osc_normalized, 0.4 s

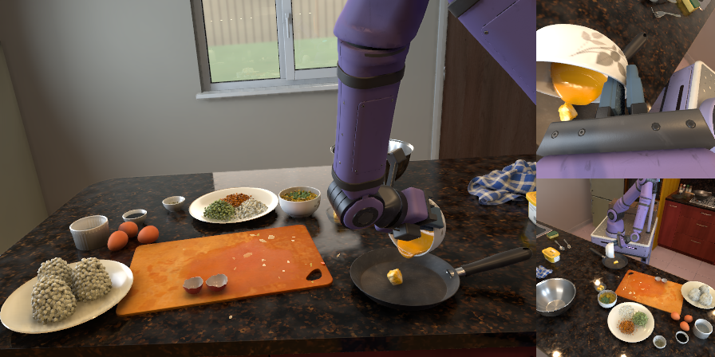R 593 19 159, 17 -89 -42, -72 -40 56, 7. Camera -23 462 510, 92 -21 -33, -25 -97 -7

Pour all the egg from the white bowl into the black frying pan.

[-0.035, 0.118, 0.072, -0.278, -0.091, 0.000, 0.99]
